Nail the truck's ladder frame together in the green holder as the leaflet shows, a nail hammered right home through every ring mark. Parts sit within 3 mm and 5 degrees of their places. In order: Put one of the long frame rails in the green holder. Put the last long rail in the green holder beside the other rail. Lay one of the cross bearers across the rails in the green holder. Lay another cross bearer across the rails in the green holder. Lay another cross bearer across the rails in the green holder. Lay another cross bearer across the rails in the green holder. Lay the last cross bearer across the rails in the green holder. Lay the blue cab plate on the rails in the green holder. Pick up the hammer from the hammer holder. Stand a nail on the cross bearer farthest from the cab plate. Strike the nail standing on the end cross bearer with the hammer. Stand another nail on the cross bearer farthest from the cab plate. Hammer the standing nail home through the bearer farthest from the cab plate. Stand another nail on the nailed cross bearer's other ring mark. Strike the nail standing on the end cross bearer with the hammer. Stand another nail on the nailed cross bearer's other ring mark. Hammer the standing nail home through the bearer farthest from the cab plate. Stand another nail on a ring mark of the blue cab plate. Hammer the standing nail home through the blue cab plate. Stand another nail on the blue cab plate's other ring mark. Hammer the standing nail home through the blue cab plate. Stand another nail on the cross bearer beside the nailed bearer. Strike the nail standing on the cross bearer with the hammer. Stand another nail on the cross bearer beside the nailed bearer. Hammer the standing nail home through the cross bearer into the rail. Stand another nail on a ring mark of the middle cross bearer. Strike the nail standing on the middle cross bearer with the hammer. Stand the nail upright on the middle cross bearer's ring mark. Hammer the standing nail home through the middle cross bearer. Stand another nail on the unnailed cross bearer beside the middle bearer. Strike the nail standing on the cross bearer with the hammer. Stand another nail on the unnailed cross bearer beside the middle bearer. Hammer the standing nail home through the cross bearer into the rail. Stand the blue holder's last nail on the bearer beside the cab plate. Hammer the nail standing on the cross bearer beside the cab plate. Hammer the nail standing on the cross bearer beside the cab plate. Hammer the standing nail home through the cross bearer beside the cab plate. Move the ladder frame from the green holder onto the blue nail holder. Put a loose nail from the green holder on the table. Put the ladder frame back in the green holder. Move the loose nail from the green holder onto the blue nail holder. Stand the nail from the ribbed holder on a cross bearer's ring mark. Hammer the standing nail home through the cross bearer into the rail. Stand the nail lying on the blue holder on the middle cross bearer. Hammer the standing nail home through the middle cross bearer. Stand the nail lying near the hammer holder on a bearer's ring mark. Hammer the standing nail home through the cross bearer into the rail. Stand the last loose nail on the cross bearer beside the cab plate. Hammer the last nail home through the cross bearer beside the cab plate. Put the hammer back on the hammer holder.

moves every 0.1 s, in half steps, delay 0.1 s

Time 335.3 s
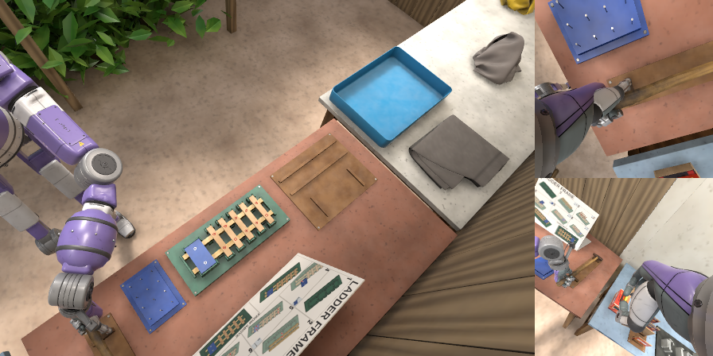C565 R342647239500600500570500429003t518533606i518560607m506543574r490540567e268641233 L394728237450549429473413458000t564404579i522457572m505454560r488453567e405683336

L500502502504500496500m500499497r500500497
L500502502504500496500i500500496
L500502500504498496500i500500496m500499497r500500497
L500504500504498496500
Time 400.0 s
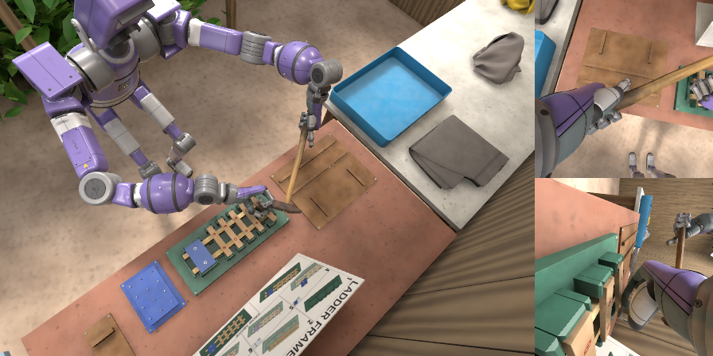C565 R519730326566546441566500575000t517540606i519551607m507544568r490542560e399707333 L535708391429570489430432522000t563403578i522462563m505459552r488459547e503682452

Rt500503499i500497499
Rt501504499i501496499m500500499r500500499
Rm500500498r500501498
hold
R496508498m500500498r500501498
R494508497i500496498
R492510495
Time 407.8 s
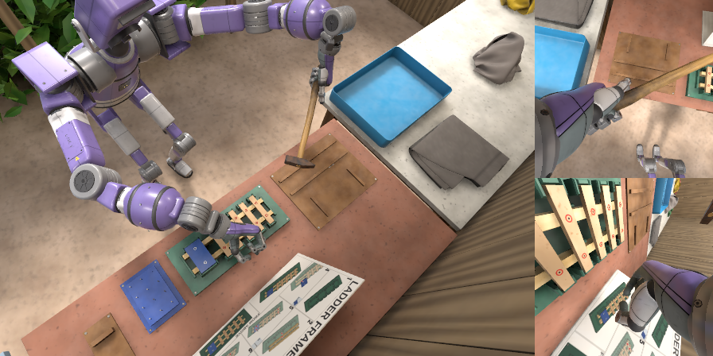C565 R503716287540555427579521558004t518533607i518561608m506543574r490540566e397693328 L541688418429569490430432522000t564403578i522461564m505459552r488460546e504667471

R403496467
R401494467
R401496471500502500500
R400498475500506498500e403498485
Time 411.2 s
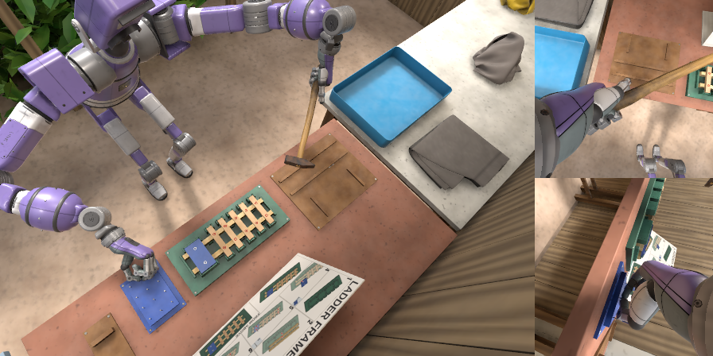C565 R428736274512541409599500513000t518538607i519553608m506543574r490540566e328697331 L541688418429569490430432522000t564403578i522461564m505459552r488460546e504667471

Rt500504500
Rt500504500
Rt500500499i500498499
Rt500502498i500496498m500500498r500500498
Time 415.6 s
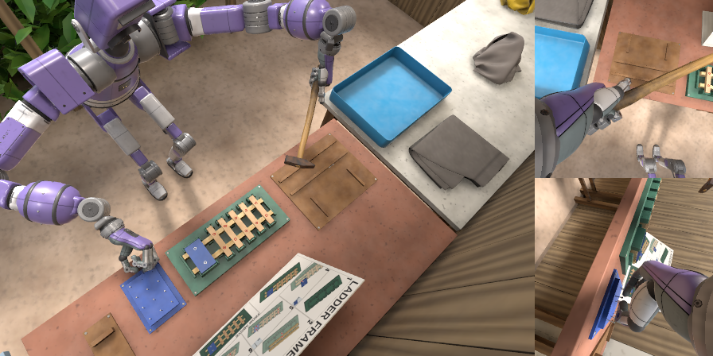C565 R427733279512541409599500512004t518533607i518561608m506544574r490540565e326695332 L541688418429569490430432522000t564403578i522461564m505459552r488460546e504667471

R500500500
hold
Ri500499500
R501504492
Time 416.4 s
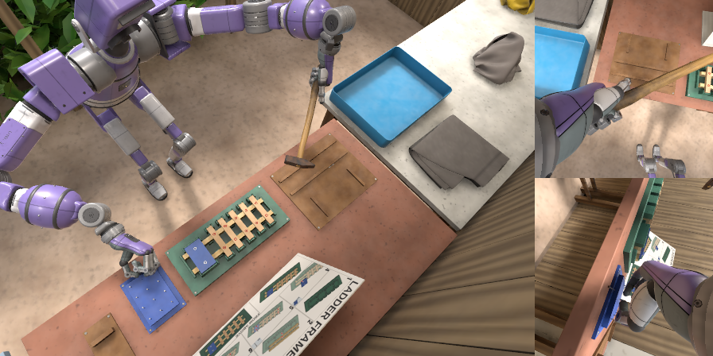C565 R427736275512541410599500513003t518533606i518560608m506544574r490540566e327697331 L541688418429569490430432522000t564403578i522461564m505459552r488460546e504667471

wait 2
Ri500499500
Rt500504500i500495500
hold
Rt500504500i501495500
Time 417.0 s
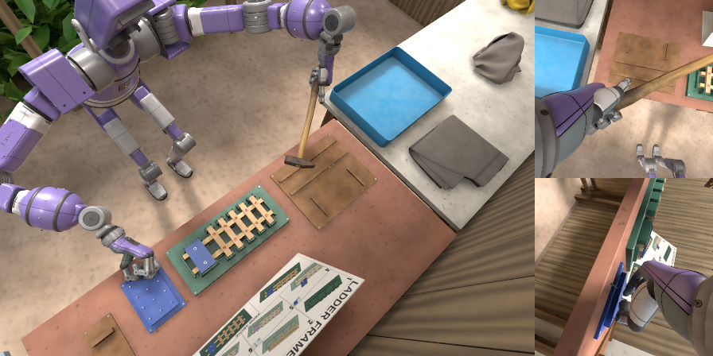C565 R428736274512541409599500513001t518535606i518558608m506544574r490540566e328698331 L541688418429569490430432522000t564403578i522461564m505459552r488460546e504667471

Ri501495500
Ri501495500
Rt500502500
Rt500503500
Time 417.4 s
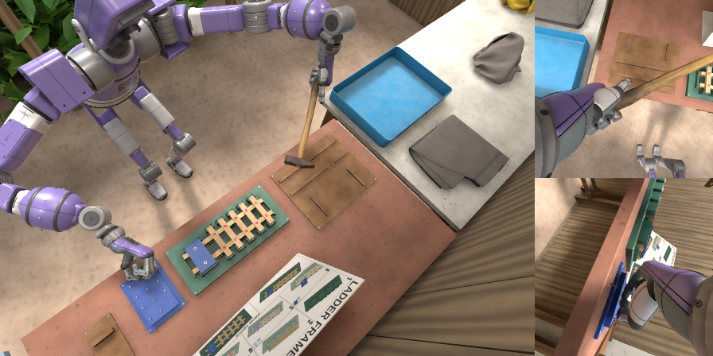C565 R428736274512541409599500513000t518538606i519552608m506544574r490540566e328698331 L541688418429569490430432522000t564403578i522461564m505459552r488460546e504667471

Rt500504500
Rt500502500
Rt500502498i500497498m500500499r500500499
Rm500500497r500500497
hold
Rm500500497r500500497
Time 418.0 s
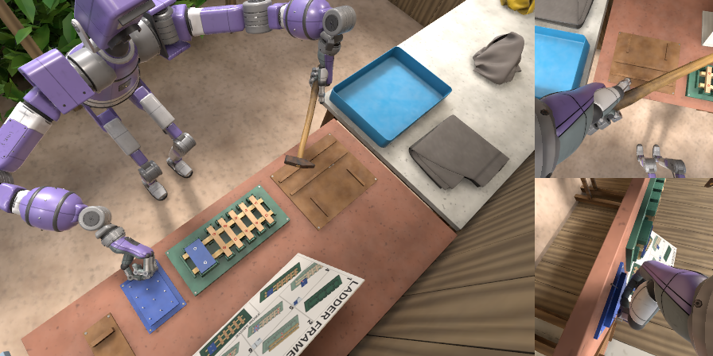C565 R427736274512541409599500513000t518540606i519551608m507544571r490540563e328698331 L541688418429569490430432522000t564403578i522461564m505459552r488460546e504667471

Rm500500497r500501498
Rr500501498
R500496500
R500490500
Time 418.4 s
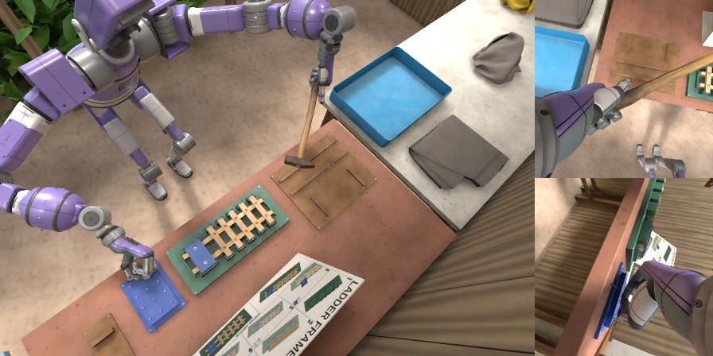C565 R428736274512541410599500513000t518540606i519551608m507544569r490541561e328697331 L541688418429569490430432522000t564403578i522461564m505459552r488460546e504667471

R500488500
R500488500
R498488500
R498488500
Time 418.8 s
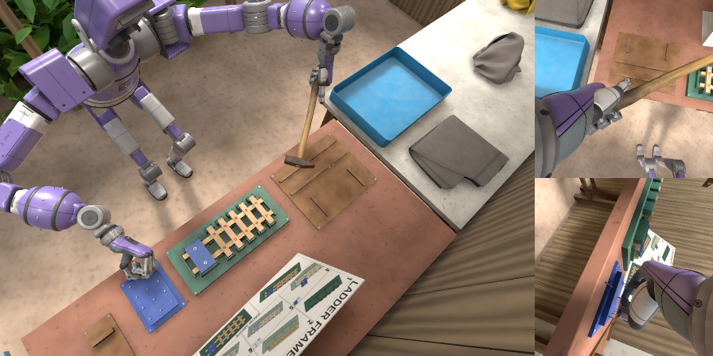C565 R428733274512541409599500513000t518540606i519551608m507544569r490541561e327696331 L541688418429569490430432522000t564403578i522461564m505459552r488460546e504667471

R500492500
hold
hold
hold
hold
hold
Rt500501499i500499499
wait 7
R496488518
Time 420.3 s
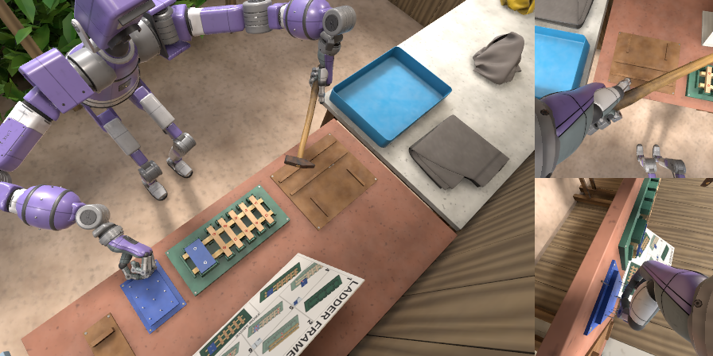C565 R428732274512541409599500513000t517539606i519551607m507544569r490541561e327696331 L541688418429569490430432522000t564403578i522461564m505459552r488460546e504667471

R494480534t500498500i500504500m500500502r500499502
R497500528t500495501i499508501m500499504r500499505
R499524512t500494501i499509500r500499505
R500524504i499507500m500499503
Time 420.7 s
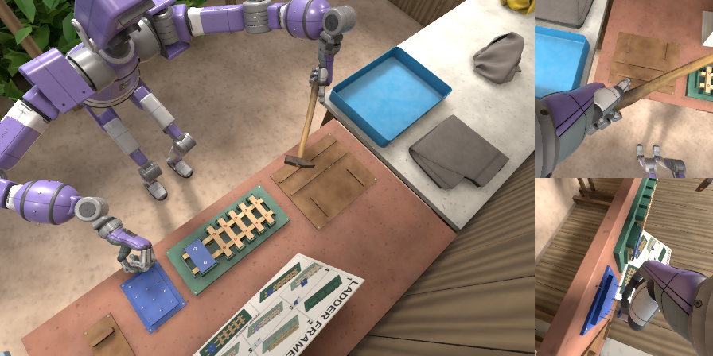C565 R427731279512541409599500513000t517536606i519557608m507543571r490540564e326695332 L541688418429569489430432522000t564403578i522461564m505459552r488460546e504667471

Rm500500502e502496498
hold
R500498500
hold
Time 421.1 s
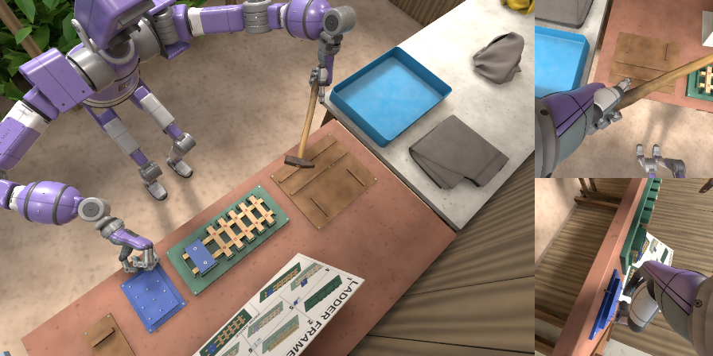C565 R427733279512541409599500513004t517533607i518562608m507543574r490540566e326695331 L541688418429569490430432522000t564403578i522461564m505459552r488460546e504667471

R500502498
R501506488
R502510478
R503512472500500502500
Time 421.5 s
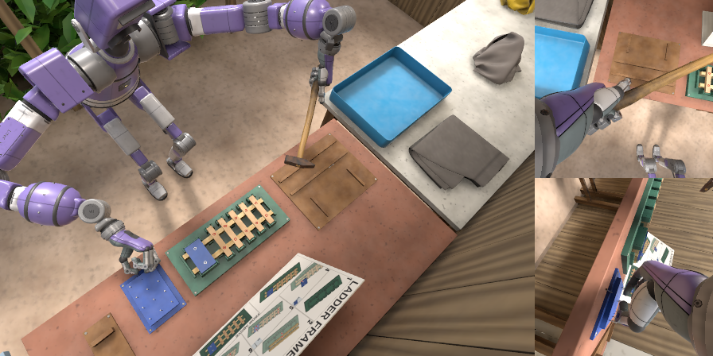C565 R427735277511541409599500512004t517533607i518562608m507543574r490540566e327696331 L541688418429569490430432522000t564403578i522461564m505459552r488460546e504667471

R503512474
R502508484
hold
hold
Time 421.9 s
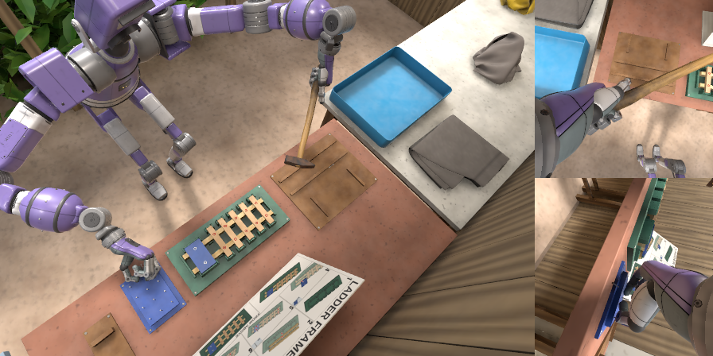C565 R428736273511541409599501513004t517533607i518562608m507543574r490540566e328697331 L541688418429569490430432522000t564403578i522461564m505459552r488460546e504667471

Rt500503500i500498501
Rt500505500i500496501
Ri500496500
Ri500495500
Ri501495500
Ri501495500
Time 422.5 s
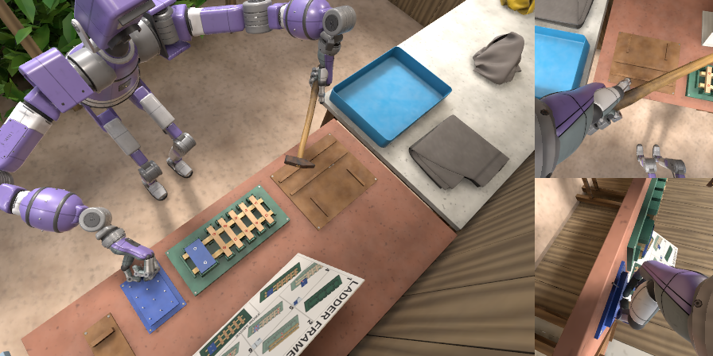C565 R428736273511541409599501513000t517538607i518557608m507543574r490540566e328697331 L541688418429569490430432522000t564403578i522461564m505459552r488460546e504667471

Rt500501500i501496499
Rt500503500
Rt500504500
Rt500500499
Rt500502498i500496498m500500499r500500499
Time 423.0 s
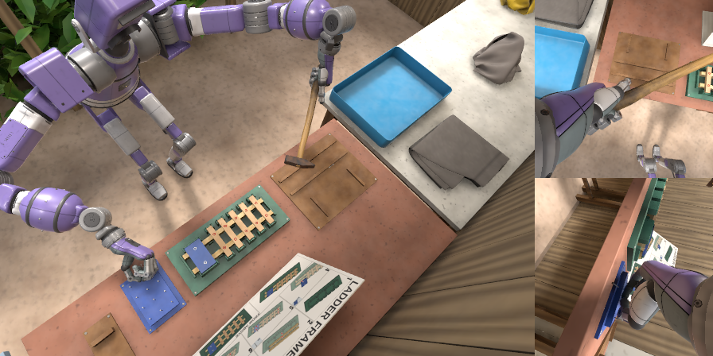C565 R428736273511541409599501513000t517540607i519553608m507543574r490540566e328697331 L541688418429569490430432522000t564403578i522461564m505459552r488460546e504667471

Rm500500497r500500497
Rt501504498i501496498
Rt501502499i501498499m500500497r500500497
Ri500498499m500500497r500500497
Ri500498499r500501498
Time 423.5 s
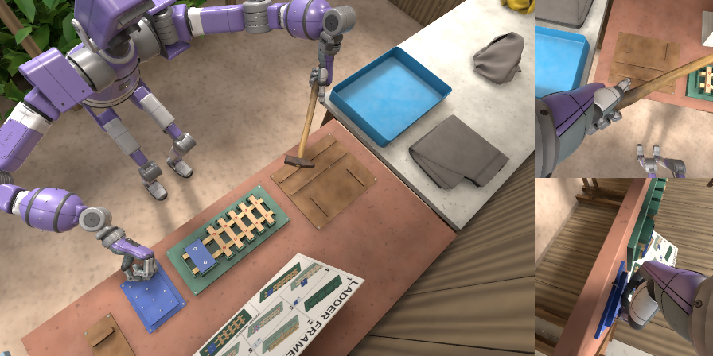C565 R428736273511541409599501513000t518540606i520551607m507543570r490540562e328697331 L541688418429569490430432522000t564403578i522461564m505459552r488460546e504667471

R500494500m500501498
R500490500
R500488500i500499499
R500488500
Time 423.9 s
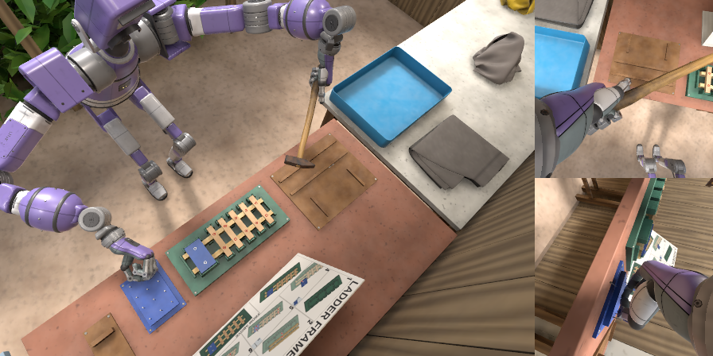C565 R428735273511541409599501513000t518540606i519551607m507544568r490541561e328696331 L541688418429569490430432522000t564403578i522461564m505459552r488460546e504667471

R500488500
R498488500t500501499
hold
hold
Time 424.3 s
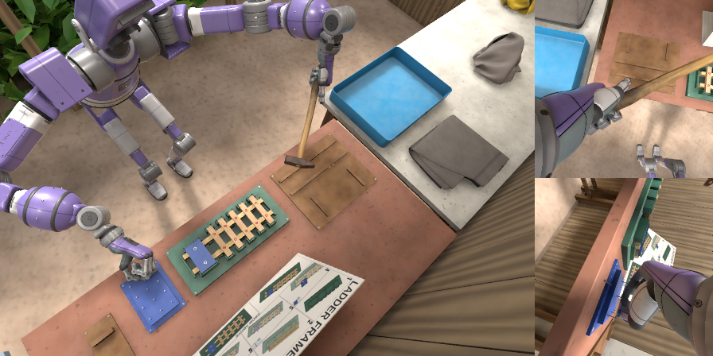C565 R428733273511541409599501513000t518540606i519552607m507544568r490541561e328695331 L541688418429569490430432522000t564403578i522461564m505459552r488460546e504667471

hold
hold
hold
hold
Rt500502499
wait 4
Ri500498499
hold
hold
R498486520i500499500m500500501
R496476540t501498500i500503500m499500502r500500502
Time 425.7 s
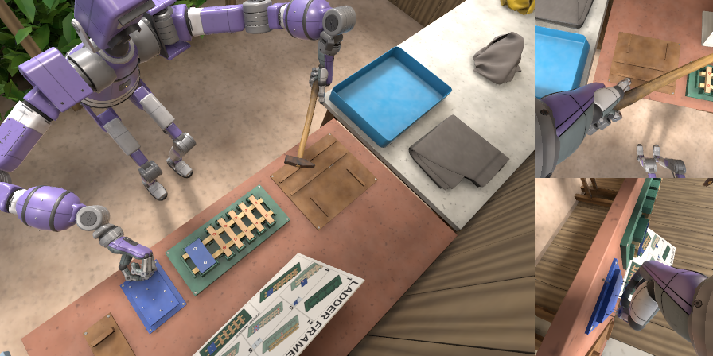C565 R427732275511541409599501513000t517540606i519551607m507544568r490541561e327695331 L541688418429569490430432522000t564403578i522461564m505459552r488460546e504667471

R496496534t500495501i499508501r500499504
R498524514t500494501i499509500m500500502r500499505
R500526504m500500502
Rm500500502
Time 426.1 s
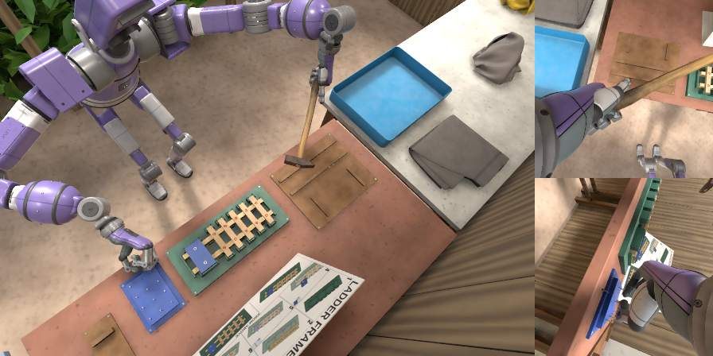C565 R427734279511541409599501513003t517534607i518560608m506544571r490540566e326695331 L541688418429569490430432522000t564403578i522461564m505459552r488460546e504667471

Rt500499500m500500502
Rm500500502
R500496500t500499500m500500502
R500478500500502498500m500500502
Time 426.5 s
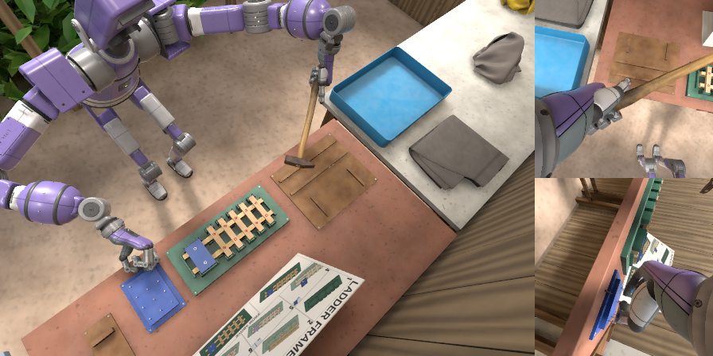C565 R427734280511541409599501513004t517533607i518561608m506544573r490540566e326695331 L541688418429569490430432522000t564403578i522461564m505459552r488460546e504667471

R500462500503506494500
R498464502506514487500
R500476504508520479500
R500488504509524475500
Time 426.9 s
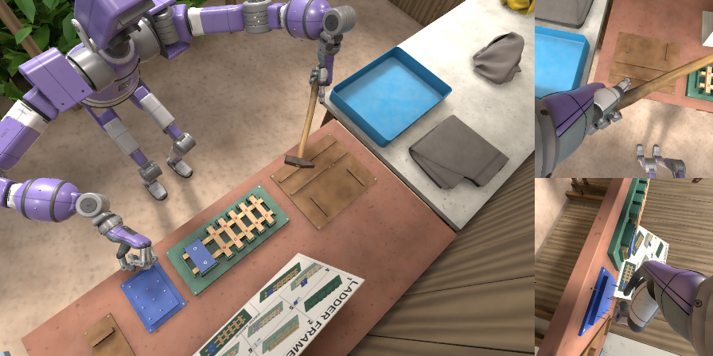C565 R427727280507544410600491503005t517533607i518561608m506544574r490540566e326694331 L541688418429569490430432522000t564403578i522461564m505459552r488460546e504667471

R500492504509526475500
R500496504511526475500
R500496504511524475500
R500498504509524475500
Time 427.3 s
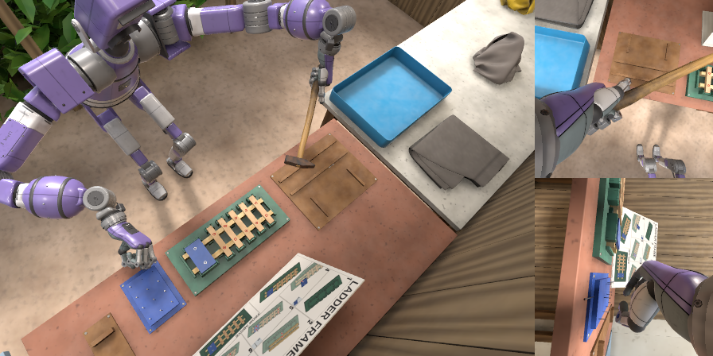C565 R426726281499550414595473483005t517533607i518561608m506544574r490540566e329698331 L541688418429569490430432522000t564403578i522461564m505459552r488460546e504667471

R498498504509526477500
R500498504511526477500e521518494
R500498504511526475500
R498498504509524475500
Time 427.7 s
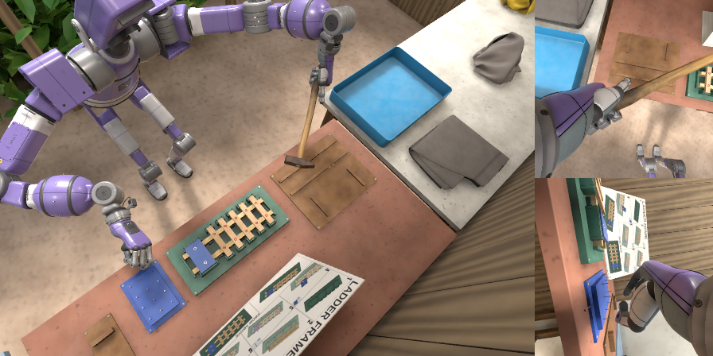C565 R426726282493558419583459463005t517533607i518561608m506544574r490540566e333703330 L541688418429569490430432522000t564403578i522461564m505459552r488460546e504667471

R498502504509524477500
R498500502509526477500
R498500502511526475500
R498500504511524475500
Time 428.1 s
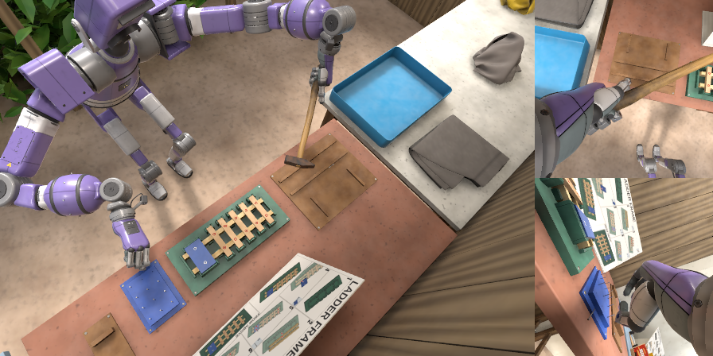C565 R425726282490565425566448446005t517533607i518561608m506544574r490540566e338708330 L541688418429569490430432522000t564403578i522461564m505459552r488460546e504667471

R498502504511526475500
R498500504509526475500
R498502504509526477500
R498502502511524477500
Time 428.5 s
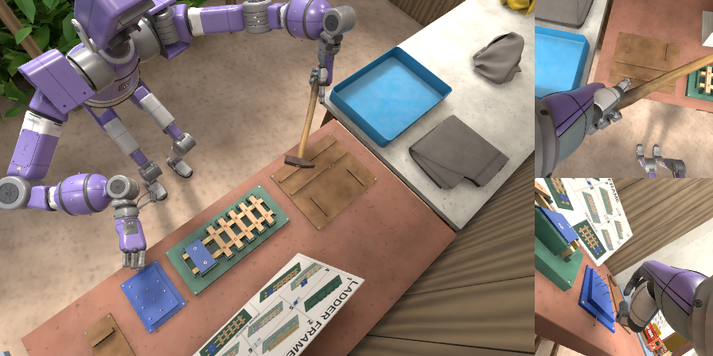C565 R424727284489573432544443431005t517533607i518561608m506544574r490540566e343714330 L541688418429569490430432522000t564403578i522461564m505459552r488460546e504667471

R498502502511524477500
R498502504509526475500
R498502504509526475500e528516501
R496502504511526477500
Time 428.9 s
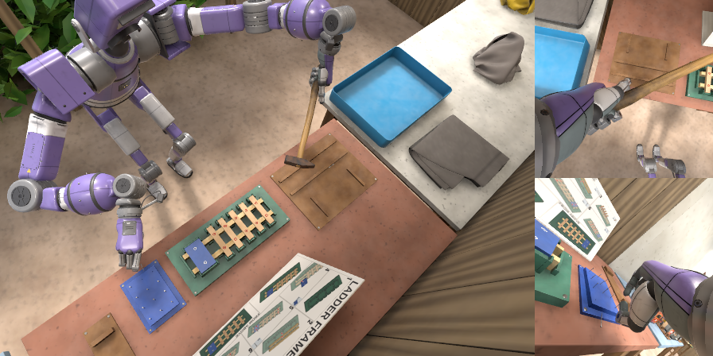C565 R424728284491580440519442420005t517533607i518561608m506544574r490540566e349718331 L541688418429569490430432522000t564403578i522461564m505459552r488460546e504667471

R496500504511524477500
R498500504511524475500
R498502502509526475500
R496504502509526477500
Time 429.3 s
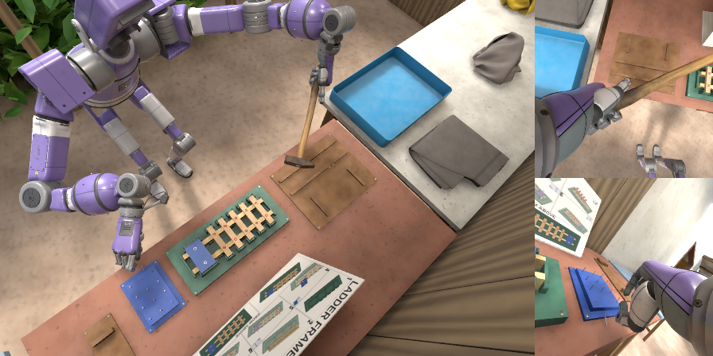C565 R424728285496585448493448415005t517533607i518561608m506544574r490540566e354722332 L541688418429569490430432522000t564403578i522461564m505459552r488460546e504667471

R496502504511526477500
R496502504511524475500
R498502504509524475500
R500500504509524475500e541542527
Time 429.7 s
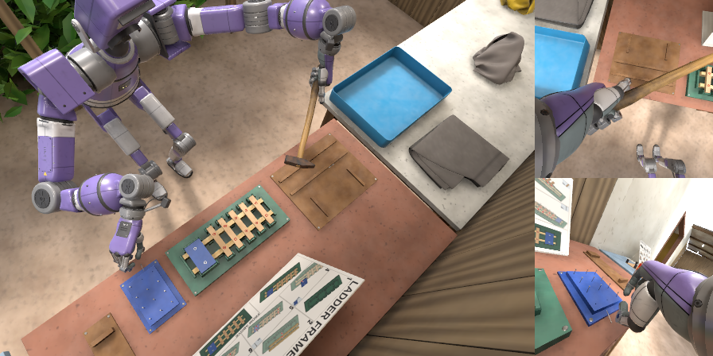C565 R423729286503589455468458415005t517533607i518561608m506544574r490540566e360725334 L541688418429569490430432522000t564403578i522461564m505459552r488460546e504667471

R498500502509524477500e566570556
R494506503511526477500e575572567
R492506503511526477500e570552558
R494504503509526475500e569538550 L500498500
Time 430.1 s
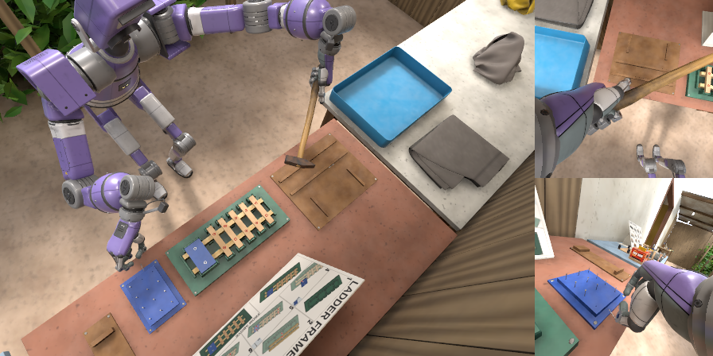C565 R422729287513591461447473420005t517533607i518561608m506544574r490540566e374739346 L541688418429569490430432522000t564403578i522461564m505459552r488460546e504667471

R496506504509526477500e563524545
R496508504511526477500e560516541
R496508504509524477500e553508534
R496510504508524479500e541506529
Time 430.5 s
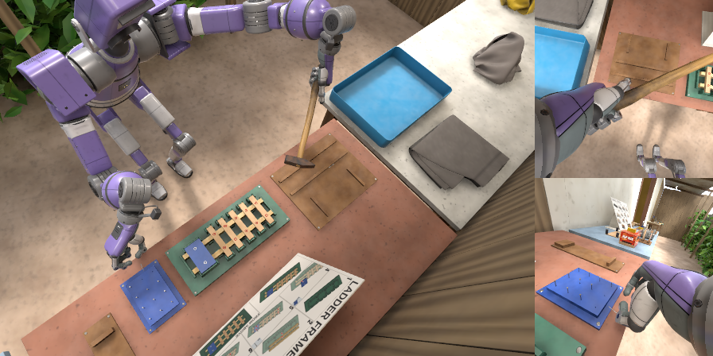C565 R422731288522591465429491430005t517533607i518561608m506544574r490540566e386743355 L541688418429569490430432522000t564403578i522461564m505459552r488460546e504667471

R496514504508520483500e532504524
R498524502503512490500
R500532502500506496500
R500522500
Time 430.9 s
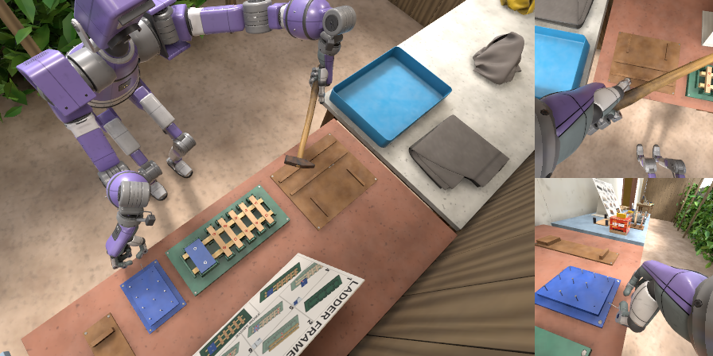C565 R421736289527590466422500438005t517533607i518561608m506544574r490540566e390745359 L541688418429569490430432522000t564403578i522461564m505459552r488460546e504667471

hold
hold
hold
R505504494506504503500t500501500
R509508489511508507500
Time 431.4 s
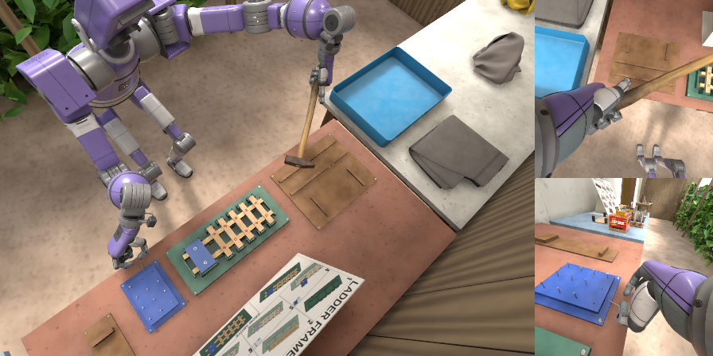C565 R422737288526590466422500438005t517533607i518561608m506544574r490540566e390744359 L541688418429569490430432522000t564403578i522461564m505459552r488460546e504667471

R509510489511508507500
R507510491509506507500
R505512494508504505500
R502514498
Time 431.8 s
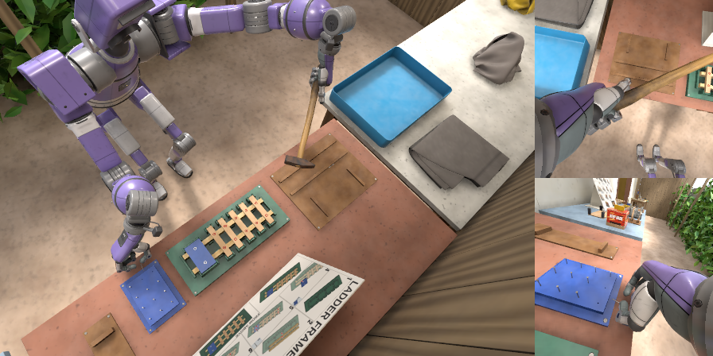C565 R423740286520594472418500442004t517534607i518561608m506544574r490540566e394741357 L541688418429569490430432522000t564403578i522461564m505459552r488460546e504667471

R500516500
R500516500
R500510500
hold
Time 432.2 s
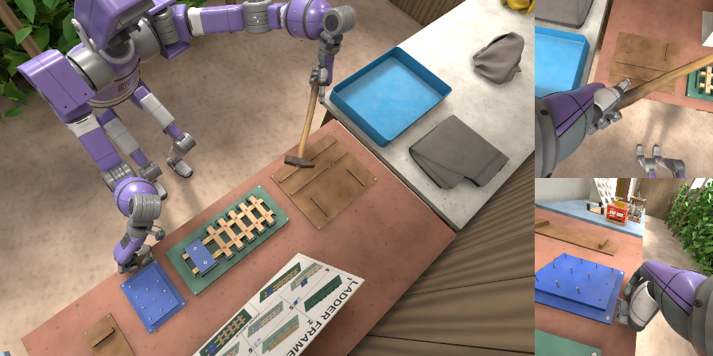C565 R423743286519594473418500443004t517534607i518561608m506544574r490540566e393742358 L541688418429569490430432522000t564403578i522461564m505459552r488460546e504667471

hold
Rt500502500i500497500
Rt500504500i500495500
hold
Ri500495500
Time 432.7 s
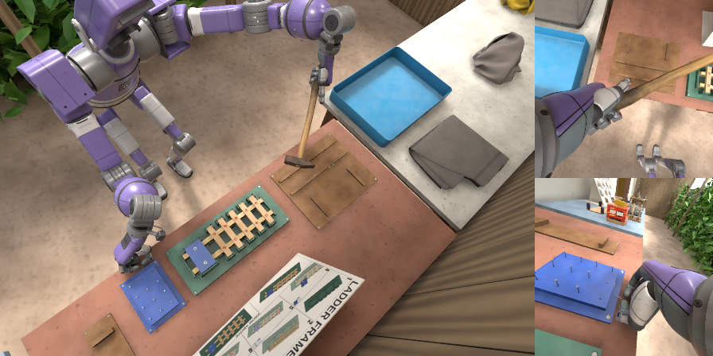C565 R423743286519594473418500443000t517537607i518557608m506544574r490540566e393742358 L541688418429569490430432522000t564403578i522461564m505459552r488460546e504667471

Ri500495500
Rt500502500i501495500
hold
Rt500504500
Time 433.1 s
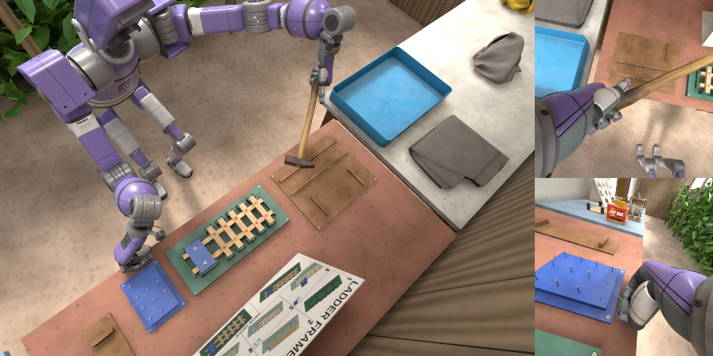C565 R423743286519594473418500443000t517538607i519552608m506544574r490540566e393742358 L541688418429569490430432522000t564403578i522461564m505459552r488460546e504667471

Rt500504500
Rt500501499i500498499
Rt501502498i501496498m500500498r500500498
Rt501502497i501495497m500500497r500500497
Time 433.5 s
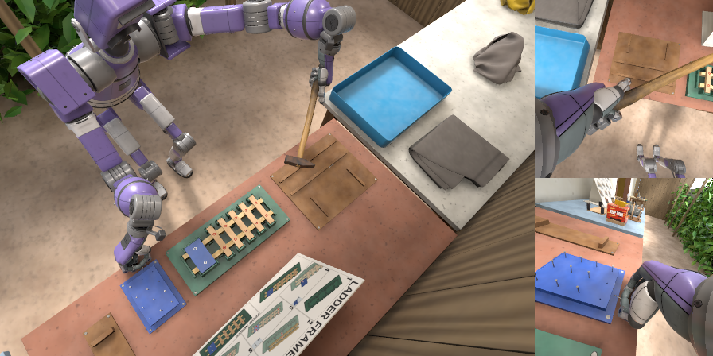C565 R423743286519594473418500443000t517540606i519552608m506544574r490540566e393742358 L541688418429569490430432522000t564403578i522461564m505459552r488460546e504667471

Rt501503498m500500497
Rm500500497r500500497
Rm500500497r500500497
Rm500500497
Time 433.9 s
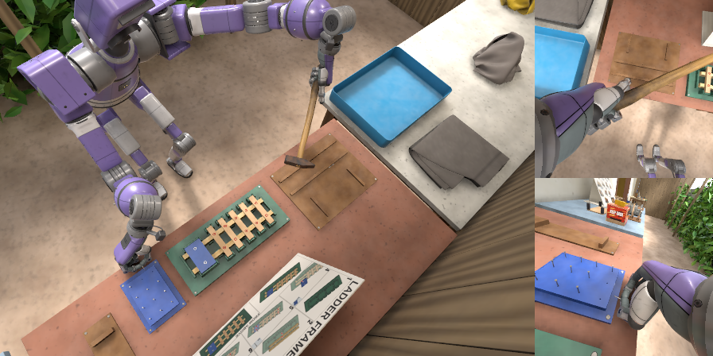C565 R423743286519594473418500443000t518540606i520551608m506544570r490540562e393742358 L541688418429569490430432522000t564403578i522461564m505459552r488460546e504667471

Rm500500497r500500497
R500498500
R500492500m500500497r500501498
R500484500
